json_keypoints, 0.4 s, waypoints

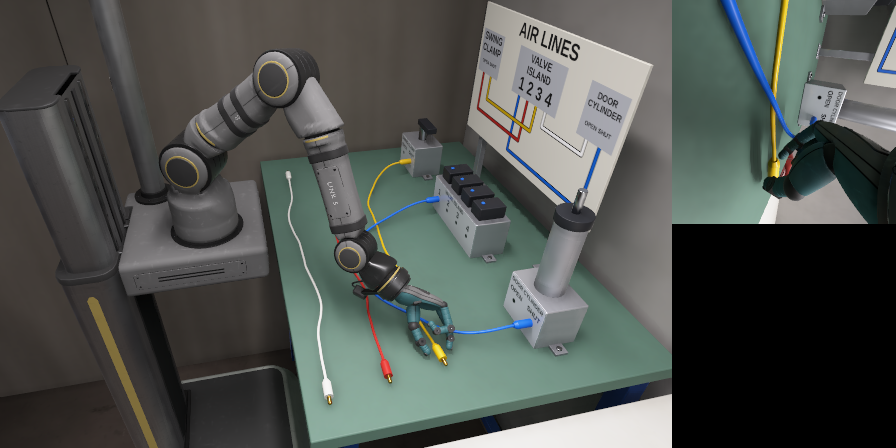R 439 -356 15, 5 -78 -63, 100 6 0, 17, tips 13 19 105, 13 60 106, 5 36 62. Base. Camera 154 -848 655, 17 80 -58, 98 -21 0
{"arm": {"points": [433.1, -262.6, 90.0, 420.7, -357.2, 14.9, 457.5, -354.8, 14.8], "thumb": [12.6, 18.7, 104.6], "index": [12.8, 60.0, 105.5], "middle": [5.4, 36.2, 62.1]}, "base": [0.0, 0.0, 0.000]}

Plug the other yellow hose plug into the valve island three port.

{"arm": {"points": [433.4, -264.4, 85.3, 423.1, -358.7, 10.1, 455.0, -356.7, 10.0], "thumb": [12.4, 23.1, 104.6], "index": [12.8, 55.0, 105.5], "middle": [5.4, 36.2, 62.2]}, "base": [-0.4, 0.0, 0.000]}
